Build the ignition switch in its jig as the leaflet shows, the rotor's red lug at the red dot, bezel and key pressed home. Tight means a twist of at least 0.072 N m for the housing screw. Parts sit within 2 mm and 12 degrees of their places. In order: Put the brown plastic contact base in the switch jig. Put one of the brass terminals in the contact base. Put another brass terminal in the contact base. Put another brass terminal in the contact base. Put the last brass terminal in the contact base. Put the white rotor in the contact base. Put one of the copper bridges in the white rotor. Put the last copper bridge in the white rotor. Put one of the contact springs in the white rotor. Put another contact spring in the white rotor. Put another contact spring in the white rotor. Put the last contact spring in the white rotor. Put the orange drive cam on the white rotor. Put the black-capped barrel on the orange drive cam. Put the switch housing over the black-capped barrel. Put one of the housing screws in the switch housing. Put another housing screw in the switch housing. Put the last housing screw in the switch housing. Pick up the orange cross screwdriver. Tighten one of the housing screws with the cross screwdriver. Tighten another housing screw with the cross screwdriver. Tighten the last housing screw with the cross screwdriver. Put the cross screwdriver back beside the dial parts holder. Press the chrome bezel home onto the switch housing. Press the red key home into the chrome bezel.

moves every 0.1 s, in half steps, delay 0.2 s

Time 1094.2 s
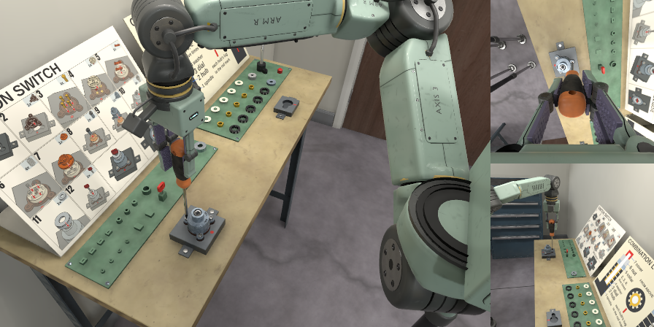C545 R476611359500600501426499567030e563556383

R500504498500600500500e500498500
R500504498500600500500e498498498
R500506498500600500500e498500500
R498506500500602500500e498502500
R498504500500602500500e496504502
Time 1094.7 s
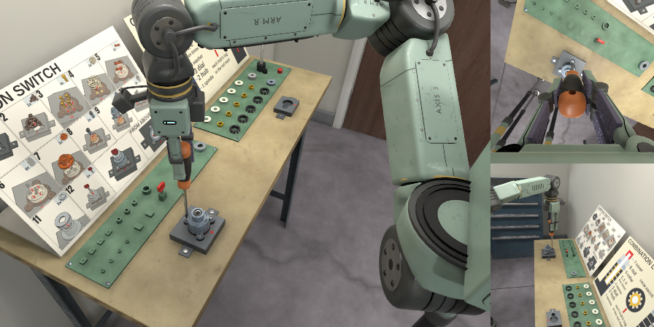C545 R476611359500600500505500600030e563556383

R498504500500600500500e498502502
R500506500500600500500e500500500
R500506500500600500500e500500500
R500504500500600500500e500502500
R500504500500600500500e498502502
